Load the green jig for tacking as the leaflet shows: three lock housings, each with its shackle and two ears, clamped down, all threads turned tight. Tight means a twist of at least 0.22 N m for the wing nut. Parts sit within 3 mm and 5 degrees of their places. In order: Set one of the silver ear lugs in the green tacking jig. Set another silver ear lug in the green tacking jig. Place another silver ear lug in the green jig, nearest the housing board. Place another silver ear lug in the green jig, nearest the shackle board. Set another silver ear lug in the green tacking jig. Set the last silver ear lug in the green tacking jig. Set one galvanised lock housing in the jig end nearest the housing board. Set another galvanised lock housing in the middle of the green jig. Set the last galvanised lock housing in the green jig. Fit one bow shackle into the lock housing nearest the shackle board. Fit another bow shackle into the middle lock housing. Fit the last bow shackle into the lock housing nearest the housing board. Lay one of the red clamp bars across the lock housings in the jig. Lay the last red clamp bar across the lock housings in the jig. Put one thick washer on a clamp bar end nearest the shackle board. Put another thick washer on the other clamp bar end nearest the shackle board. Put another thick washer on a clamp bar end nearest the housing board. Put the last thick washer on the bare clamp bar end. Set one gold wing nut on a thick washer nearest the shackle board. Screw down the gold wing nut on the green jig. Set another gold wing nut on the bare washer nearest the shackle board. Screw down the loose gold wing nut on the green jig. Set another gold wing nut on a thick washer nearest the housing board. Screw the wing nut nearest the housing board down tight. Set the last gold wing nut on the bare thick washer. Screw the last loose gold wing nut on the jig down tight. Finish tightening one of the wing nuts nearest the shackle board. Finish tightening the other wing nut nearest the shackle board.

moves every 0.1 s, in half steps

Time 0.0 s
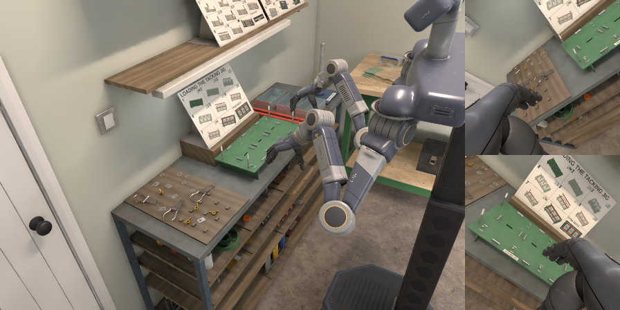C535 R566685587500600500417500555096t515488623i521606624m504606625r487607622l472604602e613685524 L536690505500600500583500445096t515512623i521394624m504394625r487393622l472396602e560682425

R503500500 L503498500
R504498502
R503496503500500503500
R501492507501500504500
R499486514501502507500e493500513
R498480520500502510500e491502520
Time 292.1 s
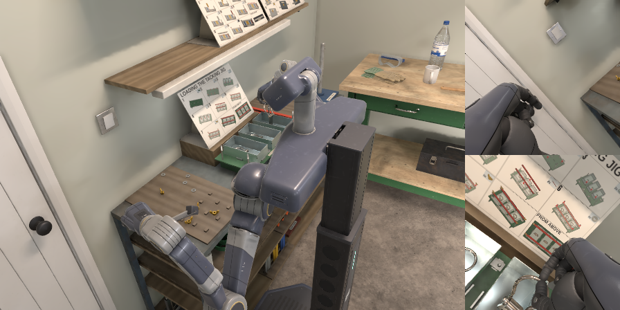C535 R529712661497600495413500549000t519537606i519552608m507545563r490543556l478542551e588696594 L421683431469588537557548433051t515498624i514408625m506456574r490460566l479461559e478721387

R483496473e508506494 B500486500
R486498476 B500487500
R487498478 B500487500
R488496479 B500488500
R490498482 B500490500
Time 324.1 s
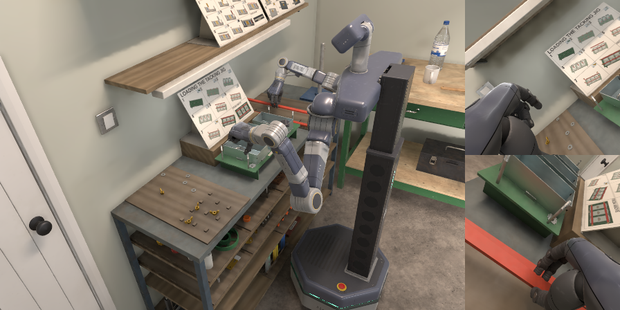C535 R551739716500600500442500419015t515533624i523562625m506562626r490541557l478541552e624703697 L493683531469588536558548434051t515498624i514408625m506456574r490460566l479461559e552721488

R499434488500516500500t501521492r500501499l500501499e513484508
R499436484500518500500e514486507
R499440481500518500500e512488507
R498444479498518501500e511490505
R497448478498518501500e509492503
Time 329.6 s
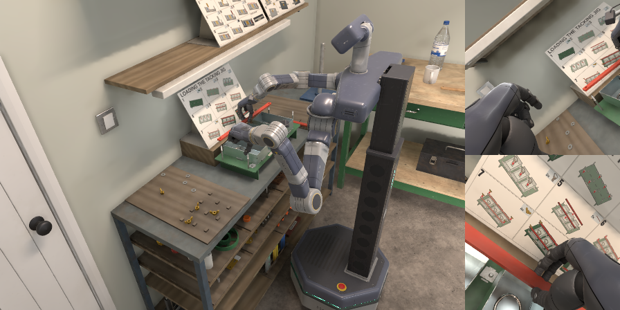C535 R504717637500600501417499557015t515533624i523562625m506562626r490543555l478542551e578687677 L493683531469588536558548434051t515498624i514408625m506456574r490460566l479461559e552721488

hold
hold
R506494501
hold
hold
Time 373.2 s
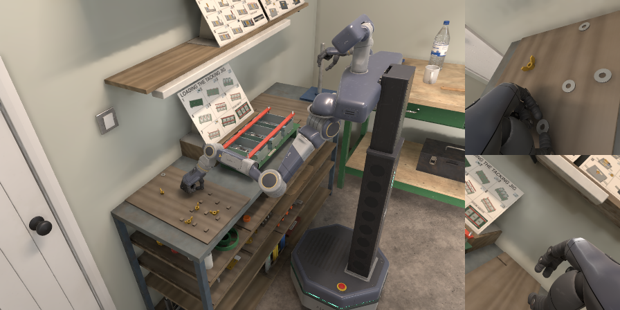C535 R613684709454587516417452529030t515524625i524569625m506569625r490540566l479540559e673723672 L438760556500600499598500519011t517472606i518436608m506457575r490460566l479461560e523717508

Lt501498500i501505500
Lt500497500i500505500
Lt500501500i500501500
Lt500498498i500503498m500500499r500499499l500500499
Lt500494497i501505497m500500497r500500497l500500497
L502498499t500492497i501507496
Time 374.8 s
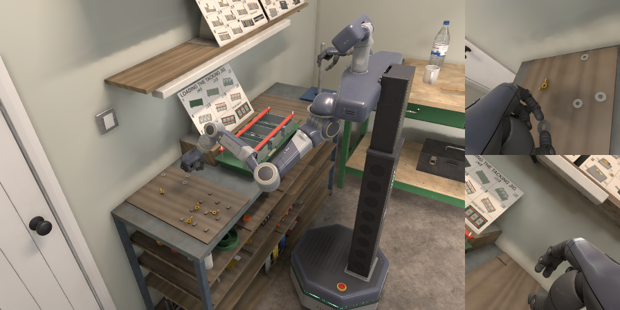C535 R613684709454587516417452529030t515524625i524569625m506569625r490540566l479540559e673723672 L442733560499600499599501511008t518470607i519438608m506457565r490459557l478459552e518706506

L547420545502514499500m500499498r500499499l500500499e480468509
L555432552500514500500e478470515
L560446561500512500500
L566460566499512498500m500499500r499499499
L570474568499512498500
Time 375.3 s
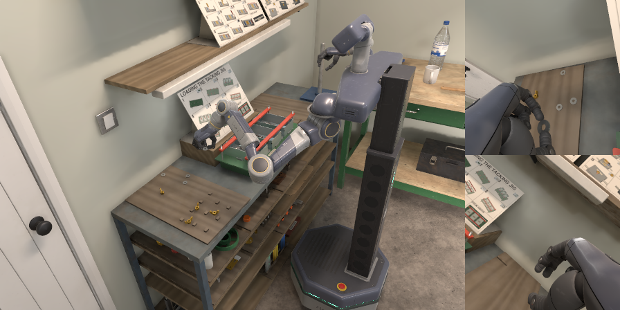C535 R613684709454587516417452529030t515524625i524569625m506569625r490540566l479540559e673723672 L457716576499600500600501499008t518470607i519438608m506455563r490458556l478459551e512699510

L570490568500510500500e482492534
L562508560502508499500
L550522549502506499500
L531532528500504500500
L514532510500502500500
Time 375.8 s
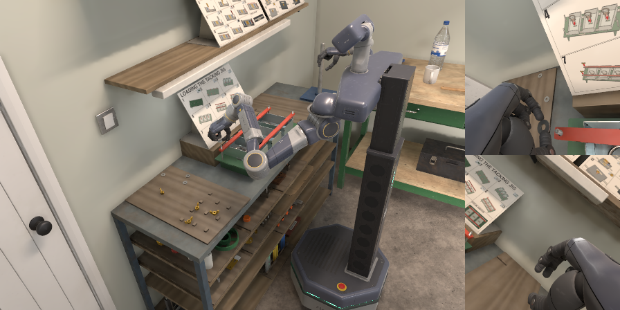C535 R613684709454587516417452529030t515524625i524569625m506569625r490540566l479540559e673723672 L472719590499600499600501492009t518470607i519438608m506455563r490458556l478458551e510701518

L503520501
hold
hold
hold
L503508501
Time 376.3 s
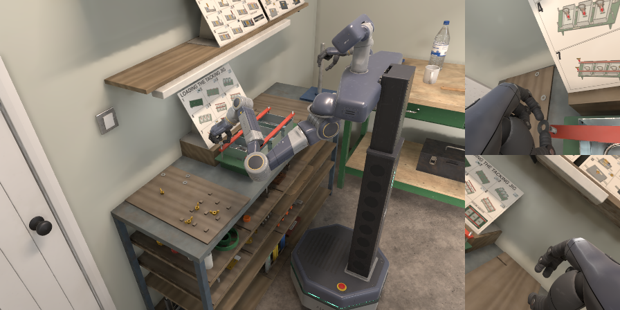C535 R613684709454587516417452529030t515524625i524569625m506569625r490540566l479540559e673723672 L472721591500600500600500492009t518470607i519438608m506455563r490458556l478458551e510703517

L505518504
L505514504
hold
hold
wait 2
L499500496
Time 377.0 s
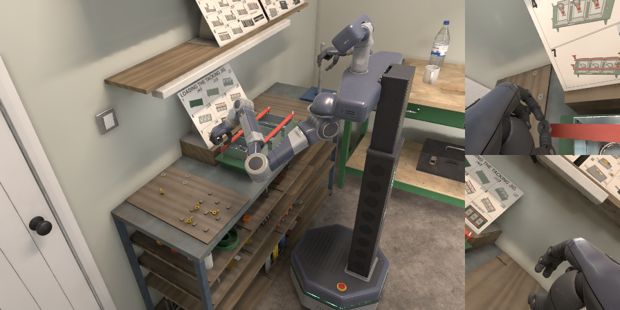C535 R613684709454587516417452529030t515524625i524569625m506569625r490540566l479540559e673723672 L472724591500600500600500492009t518470607i519438608m506455563r490458556l478458551e511704518

L497504492
L497508492
L499510496
L502512499
L502514499
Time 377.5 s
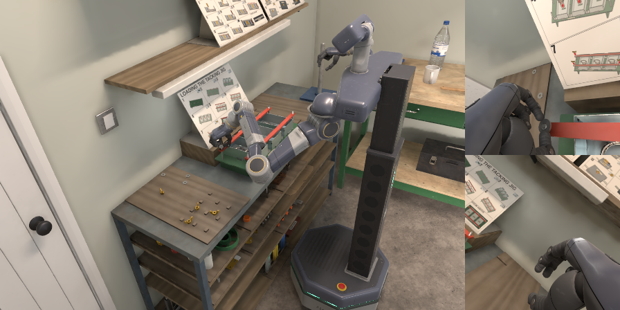C535 R613684709454587516417452529030t515524625i524569625m506569625r490540566l479540559e673723672 L472727591500600500600500492008t517470607i519439608m506455563r490458556l478458551e512706517

L502514499
L502508499
hold
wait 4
Lt500497498i500504498
Lt500500499i500501500
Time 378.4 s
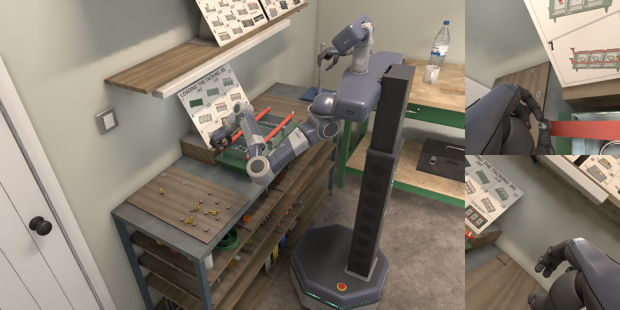C535 R613684709454587516417452529030t515524625i524569625m506569625r490540566l479540559e673723672 L472728591500600500600500492008t518469607i518439608m506455563r490458556l478458551e513707517

Lt500502500i500498500
Lt500504501i500497500
Lt500505501i500495500m500500501r500500501
Lt500506501i499492500m500501505r500502503l501501504
Lt500504499i499494499m500502507r500502506l500501503
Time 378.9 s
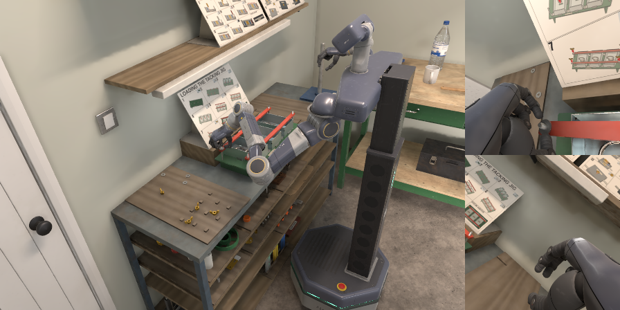C535 R613684709454587516417452529030t515524625i524569625m506569625r490540566l479540559e673723672 L472728591500600500600500492016t517475608i518433608m506455565r490458557l478459552e513707517

Lt499502499m500502508r500501504l501502506
Lm500500506
Lr500500502l501501504
L502494499e496490498
L502486499m500500501r500500502l500500502
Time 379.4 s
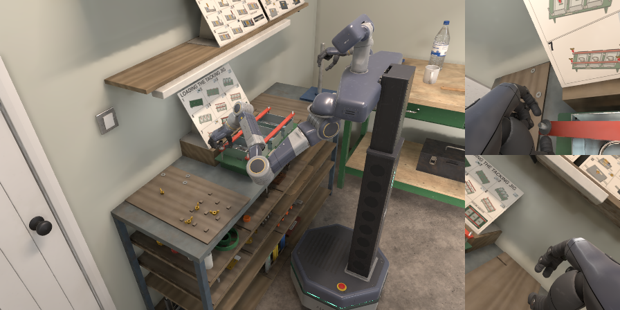C535 R613684709454587516417452529030t515524625i524569625m506569625r490540566l479540559e673723672 L472728591500600500600500492019t517477607i517430607m506456573r490460563l479461559e512706517

L501474497r500500502
L499460498r500500502
L487450492r500500502
L469442482
L446450474
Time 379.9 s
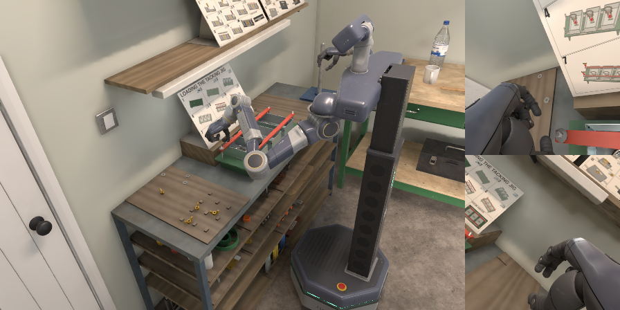C535 R613684709454587516417452529030t515524625i524569625m506569625r490540566l479540559e673723671 L470719590500600500600500492019t517477607i517430607m506456574r490460565l478461560e509700517

L425466464e494470487
L413486457e498474482
L411504454500500500500
L413522457
L417538459
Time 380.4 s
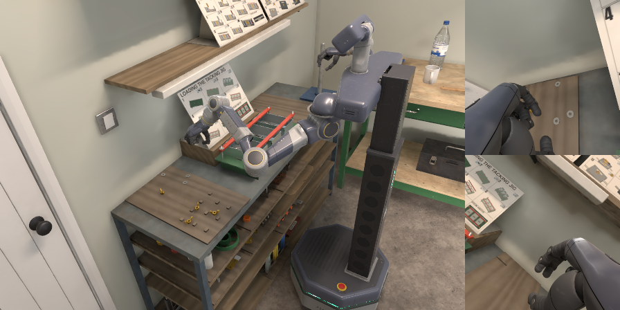C535 R613684709454587516417452529030t515524625i524569625m506569625r490540566l479540559e673723672 L446715579501600500600499492019t517477607i517430607m506456574r490460566l478461560e509695515

L425554464
L434568467
L446580474e506524506
L457590479501498502500e509528506
L470592484
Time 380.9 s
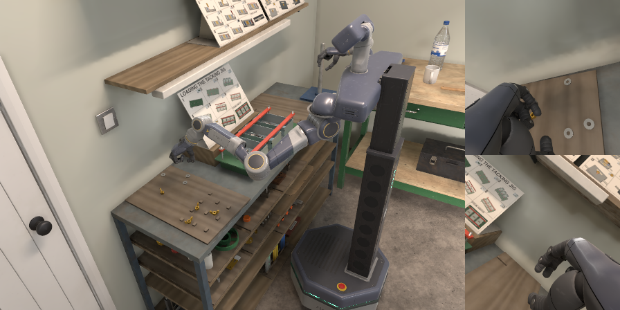C535 R613684709454587516417452529030t515524625i524569625m506569625r490540566l479540559e673723672 L430731571501600500600499492019t517477607i517430607m506456574r490460566l478461560e510701516

L483588490
L492574496
L499554498
L502532499
L502514499
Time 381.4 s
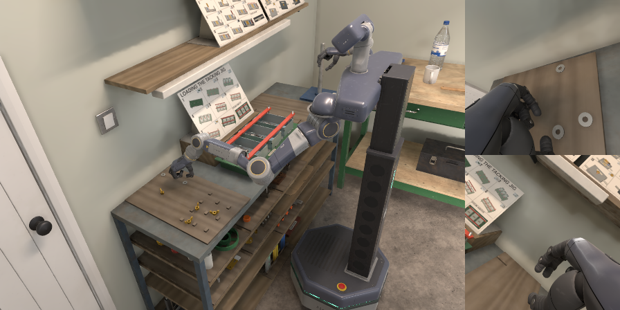C535 R613684709454587516417452529030t515524625i524569625m506569625r490540566l479540559e673723671 L426751569500600500600500493019t517477607i517430607m506456574r490460566l478461560e513708518

hold
hold
hold
L505508504
L507518507
L506528506
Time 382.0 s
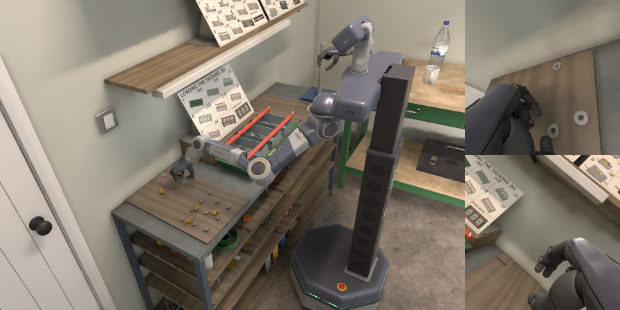C535 R613684709454587516417452529030t515524625i524569625m506569625r490540566l479540559e673723671 L426753570500600500600500493019t517477607i517430607m506456574r490460566l478461560e514710518

L504532502e501506504
L503528501
L501518497
hold
L502502499
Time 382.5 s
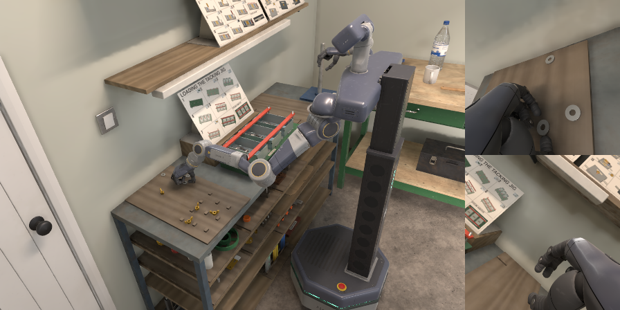C535 R613684709454587516417452529030t515524625i524569625m506569625r490540566l479540559e673723672 L427760571500600500600500493019t517477607i517430607m506456574r490460566l478461560e514711519

hold
hold
L502498499t501496500i500504500
Lt501495500i500505500
Li500505500
Lt500497500i500505500
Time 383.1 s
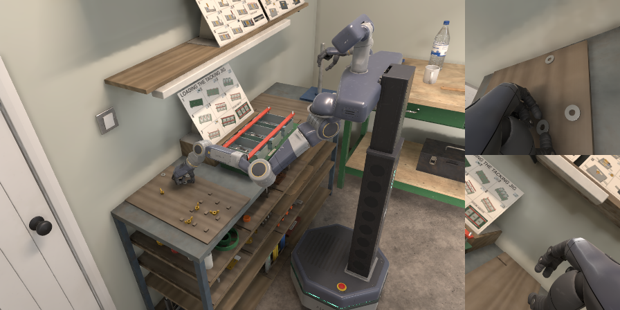C535 R613684709454587516417452529030t515524625i524569625m506569625r490540566l479540559e673723671 L427760571500600500600500493012t517473607i517434608m506456574r490460566l478461560e515711519

Li500505500
Lt500498500i500505500
Lt500498500i500505500
Lt500501499i500501499
Lt501497498i501503498m500500499r500500499l501500499
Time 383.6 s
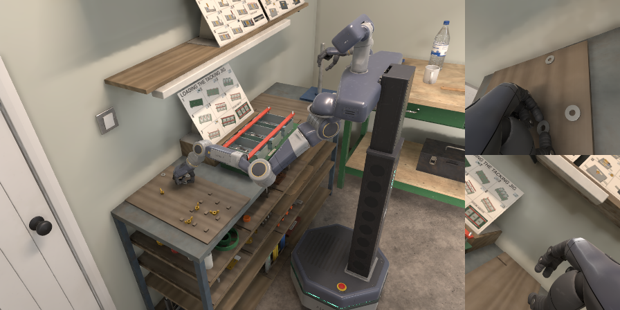C535 R613684709454587516417452529030t515524625i524569625m506569625r490540566l479540559e673723671 L427760571500600500600500493009t517472607i518439608m506456574r490460566l478461560e514711519

Lt501494497i501505497m500500497r500500497l501500497
L502498499t501492497i501507497
L502490499i501508496m500500497r500500497l501500497
L502482499t500492496i502509496m500500497r500500497l501500497
L502474499m500500497
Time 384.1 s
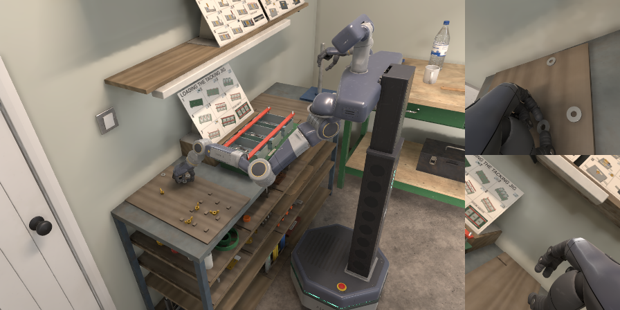C535 R613684709454587516417452529030t515524625i524569625m506569625r490540566l479540559e673723671 L427758571500600500600500493008t518470607i518438608m507456570r490460562l479461556e514711519

L502466499m500500497r500500497l500500498
L506448498500504500500m500500497r500499497l500500498
L513430498500508500500
L526416499500516500500i501510495m500500497r500499498l500499498e495470475
L540410499500526500500e498468465
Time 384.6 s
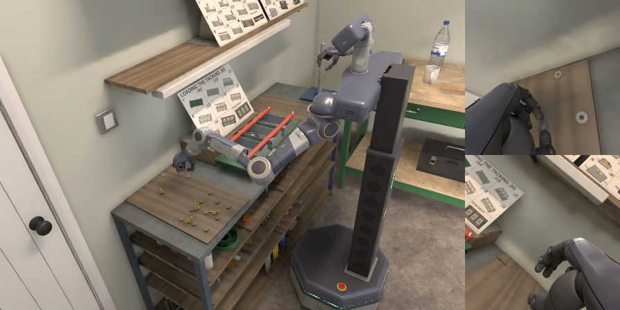C535 R613684709454587516417452529030t515524625i524569625m506569625r490540566l479540559e673723671 L429743571500600500599500486008t518470607i518438608m507456565r490459558l479460553e513706515

L555412499499532498500
L567420498499536498500m500499498r500499499l500499499
L579432500500540500500
L587440499502544499500
L594450499501544497500r499499499l500499499e524496460
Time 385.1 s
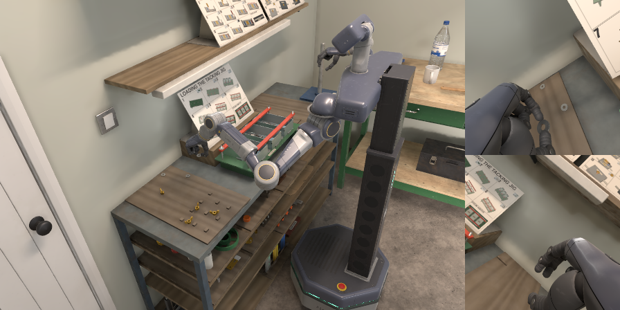C535 R613684709454587516417452529030t515524625i524569625m506569625r490540566l479540559e673723672 L450721571500600500586500450008t518470607i518438608m507455562r490458556l478459551e517703504

L597458500501546497500e524498464
L601468499501546497500e528506467
L604476500502544499500e530512473
L604484500502540499500e531514474
L605490502501538497500
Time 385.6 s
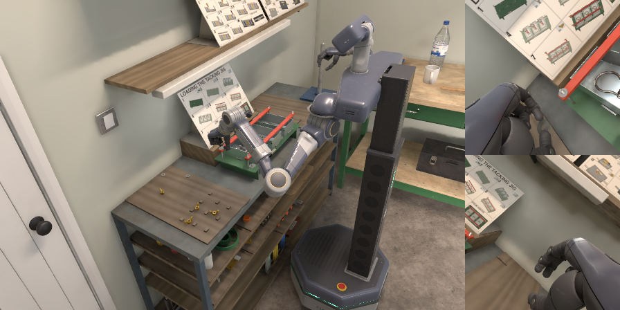C535 R613684709454587516417452529030t515524625i524569625m506569625r490540566l479540559e673723672 L475714571499600500563500422008t518470607i518438608m507455562r490457556l478458551e525705495

L607498500499534498500
L603504498499528498500
L589514500501520497500
L570522501502512499500
L543530500502506499500e532526493
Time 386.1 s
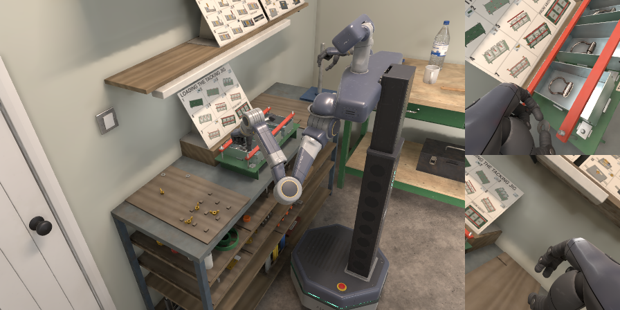C535 R613684709454587516417452529030t515524625i524569625m506569625r490540566l479540559e673723672 L501717571499600500543500410008t518470607i518438608m507455562r490457556l478458551e535712491

L519530499e524520496
L504518499
L502506499
hold
hold
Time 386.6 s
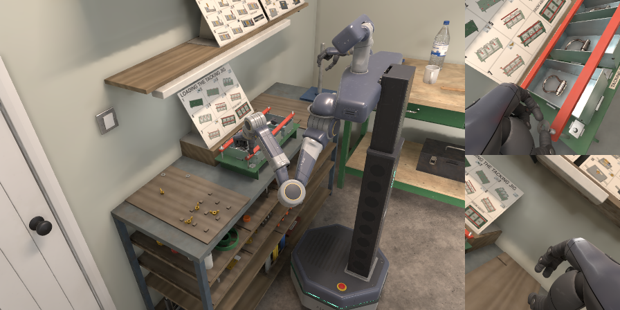C535 R613684709454588516417452529030t515524625i524569625m506569625r490540566l479540559e673723672 L502721571500600500543500410008t518470607i518438608m507455562r490457556l478458551e538715491

L503510498
L504520495
L504516495
hold
hold
hold
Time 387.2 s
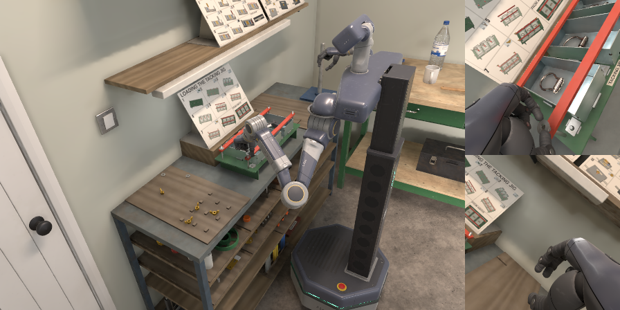C535 R613684709454587516417452529030t515524625i524569625m506569625r490540566l479540559e673723672 L502724571500600500543500410008t518470607i518438608m507455562r490457556l478458551e541718491

L497504499
L496508501
L498510501
L502510499
L502512499
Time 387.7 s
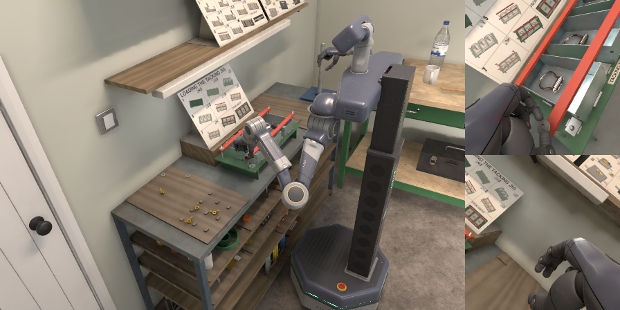C535 R613684709454587516417452529030t515524625i524569625m506569625r490540566l479540559e673723672 L501726571500600500543500410008t518470607i518438608m507455562r490457556l478458551e542719492

L502514499
hold
hold
Lt499493496
hold
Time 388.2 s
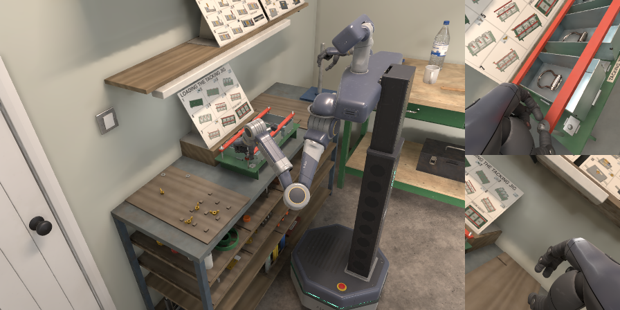C535 R613684709454587516417452529030t515524625i524569625m506569625r490540566l479540559e673723672 L501728571500600500543500410008t518470607i518438608m507455562r490457556l478458551e543720492

hold
hold
hold
hold
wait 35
Lt500495498i501507497
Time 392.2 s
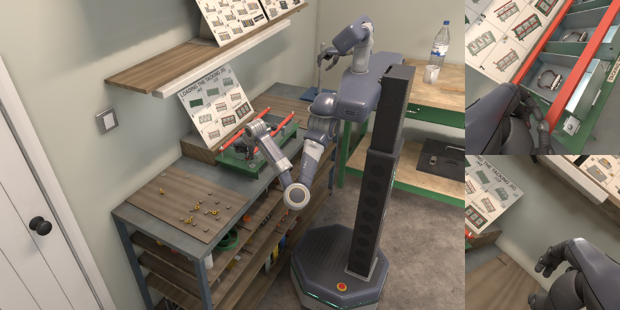C535 R613684709454587516417452529030t515524625i524569625m506569625r490540566l479540559e673723672 L502728571500600500543500410008t517470607i518438608m507455562r490457556l478458551e543720492

Lt500499499i500502499
Lt500501500i500499500
Lt500503500i500497500
Lt500505501i500496500
Lt500507501i499492500m500501504r500500503l501501503
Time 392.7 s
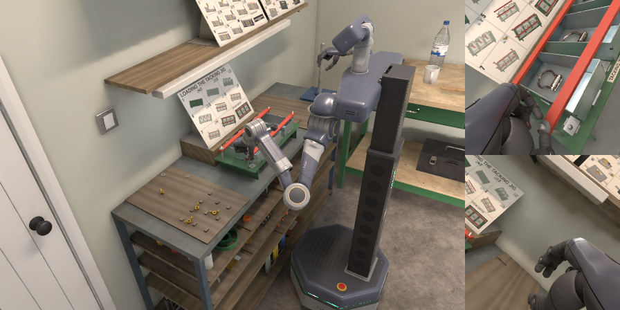C535 R613684709454587516417452529030t515524625i524569625m506569625r490540566l479540559e673723672 L501728571500600500543500410011t517472607i518436608m507455562r490457556l478458551e543720492

Lt500504499m500501506r500501504l500501503
Li499496499m500500507r500502507l501502506
Lm500500506l500501504
Lm500500506r500500504l500500503
L502498499r500500502l500500502
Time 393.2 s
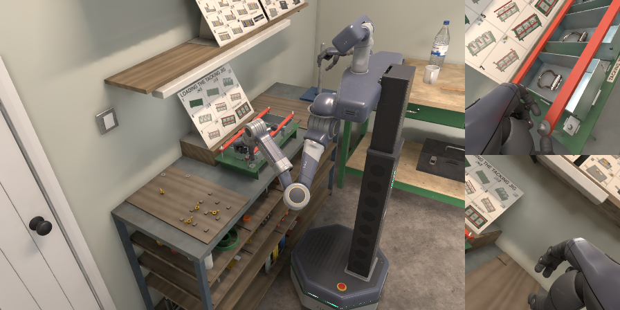C535 R613684709454587516417452529030t515524625i524569625m506569625r490540566l479540559e673723672 L502728571500600500543500410019t517477606i517429607m507456572r490459563l478460557e543720492

L502490499r500500502
L501478497
L498466497r500500502l501500501
L491460494500498500500
L471464486500490500500
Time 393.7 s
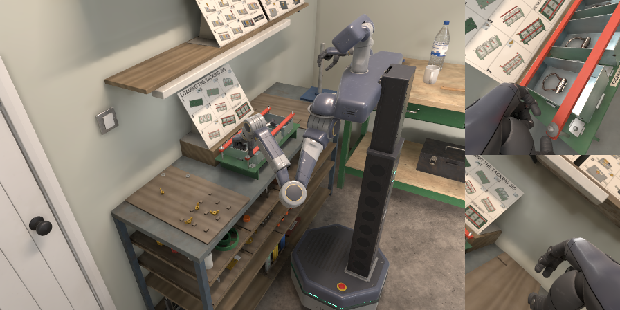C535 R613684709454587516417452529030t515524625i524569625m506569625r490540566l479540559e673723672 L501722571500600500544500410019t517477606i517429607m507456574r490459566l478460559e538716491

L449470474500480500500l500501501e482470491
L430480465500468500500e486472490
L421490462500456500500e489480495
L425496464500452500500e490486500
L432498467500452500500l501500500e488488501
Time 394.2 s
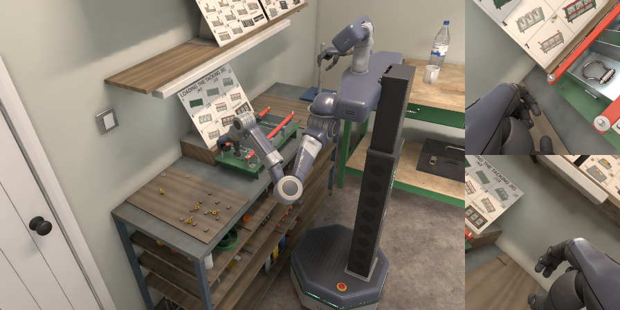C535 R613684709454587516417452529030t515524625i524569625m506569625r490540566l479540559e673723671 L482717562501600500570499428019t517477606i517429607m507456574r490459566l478461560e534710490

L435502469499452503500e486490505
L437502470499452503500e483490507
L437502470498452501500e480488509
L435504469500452500500e477486513
L432506467501452502500e476484514
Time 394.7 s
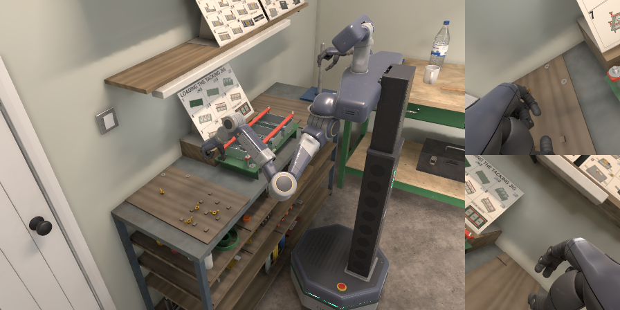C535 R613684709454587516417452529030t515524625i524569625m506569625r490540566l479540559e673723672 L464718554501600500594499466019t517477606i517429607m507456574r490459566l479461560e529706492

L426506466499454503500
L425508464498458501500
L430506468498468501500
L446506474498482501500
L464504483
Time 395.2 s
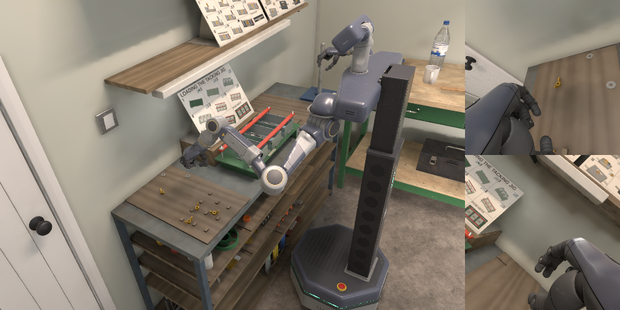C535 R613684709454588516417452529030t515524625i524569625m506569625r490540566l479540559e673723672 L445720546501600499600499499019t517477606i517429607m507456574r490459566l479461560e523703497

L484500491501498502500
hold
hold
hold
B500501498
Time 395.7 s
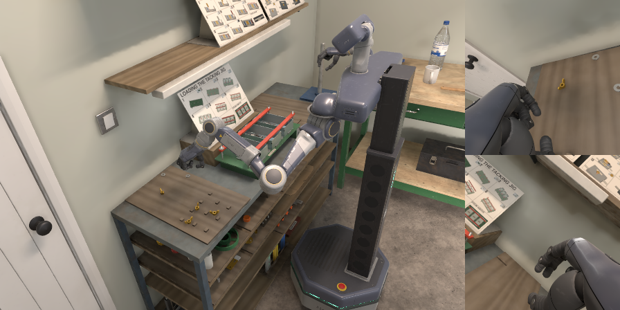C535 R613684709454587516417452529030t515524625i524569625m506569625r490540566l479540559e673723672 L443720545500600500600500500019t517477606i517429607m507456574r490459566l479461560e522702497

B498506489
B496515474
B494523457
B493530445
B492535437
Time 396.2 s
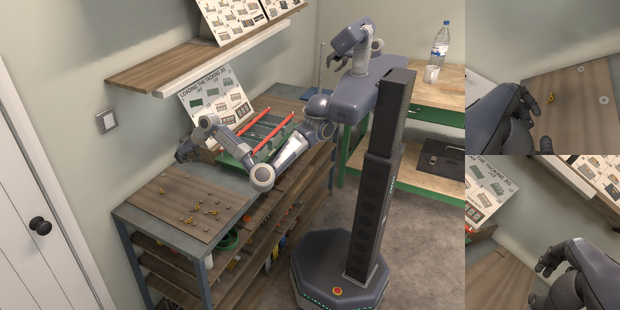C535 R626684701456587521421452538030t515524625i524569625m506569625r490540566l479540559e681723656 L438720558500600500599500488019t517477606i517429607m507456574r490459566l479461560e511703500

B492537432
B492537432
B493534437
B494529446
B495521459
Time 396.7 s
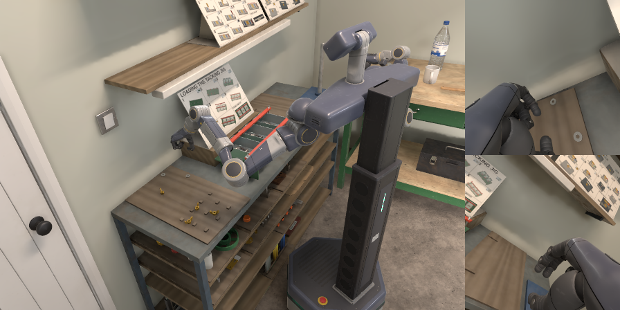C535 R647684678463587531433452556030t515524625i524569625m506569625r490540566l479540559e690723622 L430721584500600500594499465019t517477606i517429607m507456574r490459566l479461560e488702512

B497513474
B499505490
hold
hold
hold
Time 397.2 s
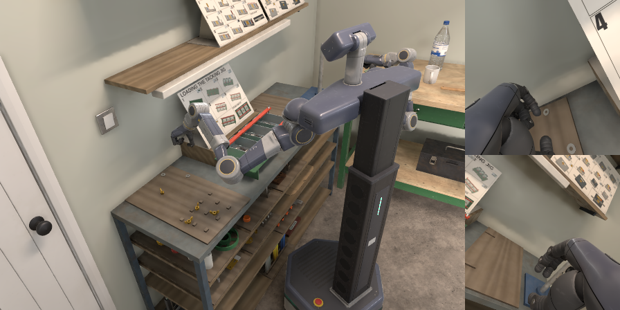C535 R651684674464587532435452559030t515524625i524569625m506569625r490540566l479540559e691723616 L430720590500600499592500460019t517477606i517429607m507456574r490459566l479461560e484702515

hold
hold
hold
hold
L503496499
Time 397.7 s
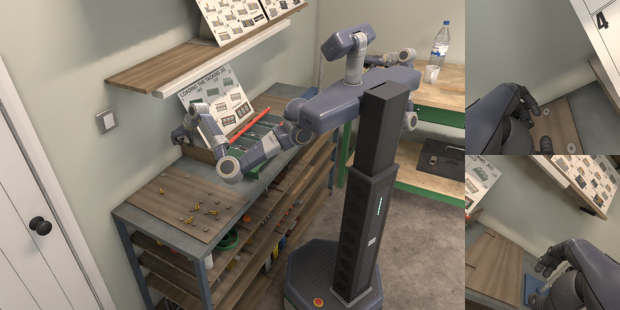C535 R651684674464587532435452559030t515524625i524569625m506569625r490540566l479540559e691723616 L430720590500600500592500460019t517477606i517429607m507456574r490459566l479461560e484703515

L507480497
L513462494
L534450488503494499500
L555444481506486499500
L573452471507478497500e502492482
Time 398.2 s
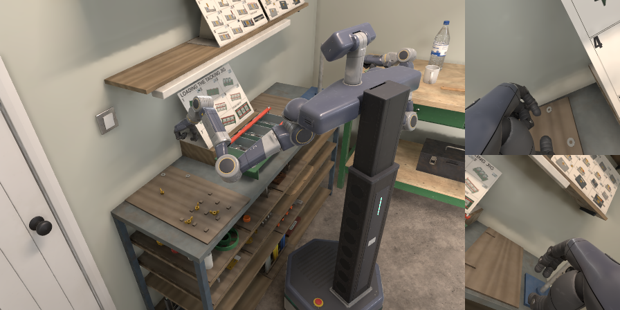C535 R651684674464588532435452559030t515524625i524569625m506569625r490540566l479540559e691723616 L437711588500600502594500465019t517477606i517429607m507456574r490459566l479461560e483700513

L580466468508476495500e506498480
L564480470507478497500e506504483
L536490473507480497500e506494480
L494496484507480497500e500482481
L454500494508478498500e495482497
